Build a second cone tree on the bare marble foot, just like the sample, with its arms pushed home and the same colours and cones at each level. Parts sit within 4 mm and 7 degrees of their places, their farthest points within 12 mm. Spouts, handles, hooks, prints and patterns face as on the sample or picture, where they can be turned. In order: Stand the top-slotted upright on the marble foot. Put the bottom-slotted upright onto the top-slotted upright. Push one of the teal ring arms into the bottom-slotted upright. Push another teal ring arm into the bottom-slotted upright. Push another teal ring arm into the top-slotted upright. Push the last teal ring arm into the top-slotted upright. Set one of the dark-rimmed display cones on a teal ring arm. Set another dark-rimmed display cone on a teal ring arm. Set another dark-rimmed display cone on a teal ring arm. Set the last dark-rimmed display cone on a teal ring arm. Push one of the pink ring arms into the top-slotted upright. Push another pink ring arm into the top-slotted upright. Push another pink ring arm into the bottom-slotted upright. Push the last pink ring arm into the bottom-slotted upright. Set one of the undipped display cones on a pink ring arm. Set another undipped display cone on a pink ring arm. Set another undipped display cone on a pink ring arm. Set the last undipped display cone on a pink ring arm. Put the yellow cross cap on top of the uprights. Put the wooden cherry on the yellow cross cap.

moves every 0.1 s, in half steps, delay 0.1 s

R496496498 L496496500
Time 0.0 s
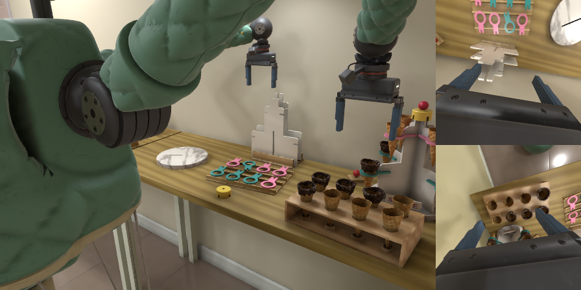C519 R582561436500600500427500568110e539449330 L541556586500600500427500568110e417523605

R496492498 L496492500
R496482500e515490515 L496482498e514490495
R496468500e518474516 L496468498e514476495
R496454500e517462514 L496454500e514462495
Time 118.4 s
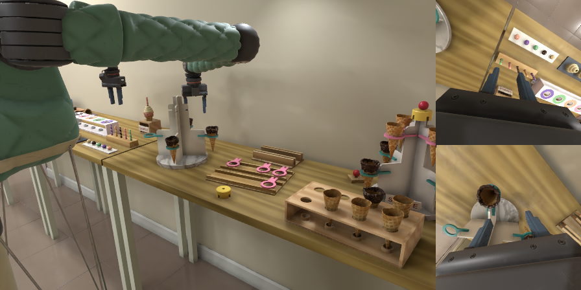C519 R473591622499600500598501521070e516509505 L374580647500600500410500543038e253496629

R603502418
R597502418e540498430 L498496498
R596502412e539496424 L498496498
R588500411
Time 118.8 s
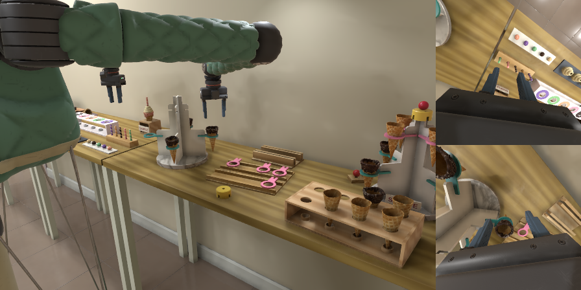C519 R495592606499600500598501521070e528508486 L374578648500600499408500539038e251496628

R583502404
R578502396
R572504391
R570502391e523498407
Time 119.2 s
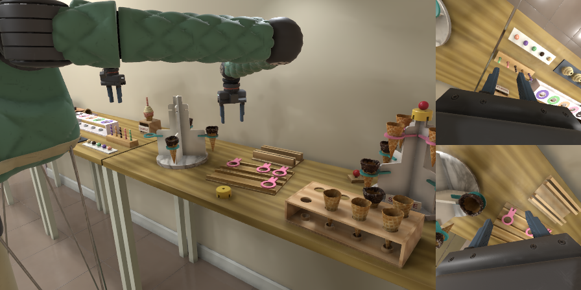C519 R513593586499600500598501521070e537507464 L374578648500600499408500539038e251496628

R570502389e519498406
R568500391e515496406
R568504389e511500405
R568504389e507498405
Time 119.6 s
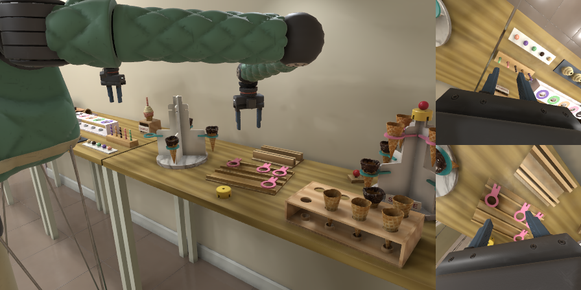C519 R528594563499600500598501521070e542505441 L374578648500600499408500539038e251496628

R570502389
R570504387500500500500
R570504387
R568504389
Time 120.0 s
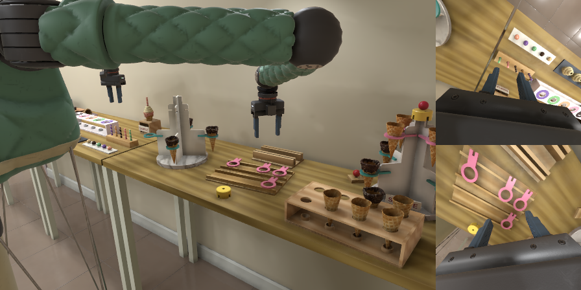C519 R543595540499600500598501521070e543505418 L374578648500600499408500539038e251496628

R568502391e488498419
R568502391e487494423
R568502391e485492429
R570504389
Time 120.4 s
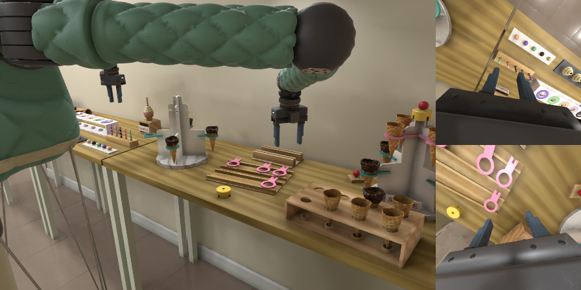C519 R557596518499600500598501521070e540503397 L374578648500600499408500539038e251496628

R570502389
R570506387
R568504389
R568502391e479494446
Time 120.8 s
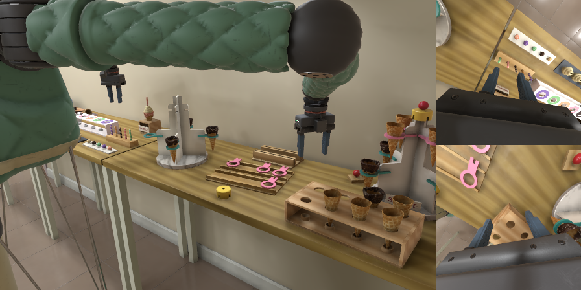C519 R572597494499600500598501521070e535503379 L374578648500600499408500539038e251496628

R570502389500500498500
R568502391
R562502396
R561502400
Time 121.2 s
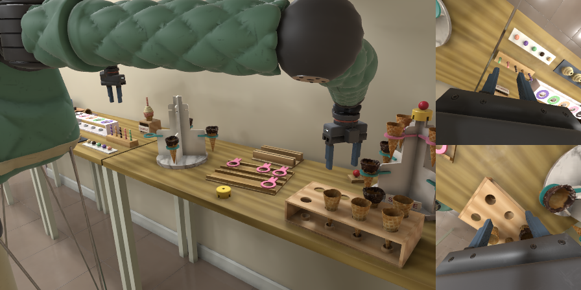C519 R587598472500600500598500521070e529503365 L374578648500600499408500539038e251496628

R551500419
R538500438
R521498464
R508498483
